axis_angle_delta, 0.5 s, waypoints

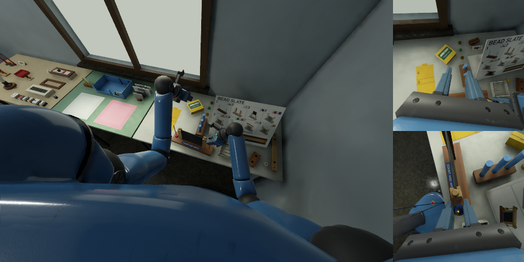R 452 41 146, 5 46 -89, 99 -11 0, 25. L 591 220 329, 58 -20 -79, -33 -94 0, 33. Base. Camera 94 19 868, 48 14 -87, 29 -96 0

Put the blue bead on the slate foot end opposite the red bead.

right position: -0.1 0.0 -7.9; rotation: 0.16 -0.84 0.52 0.8; gripper: 2.0
left position: -0.1 0.0 0.0; rotation: -0.99 0.08 -0.08 0.2
base: 0.0 0.1 0.0
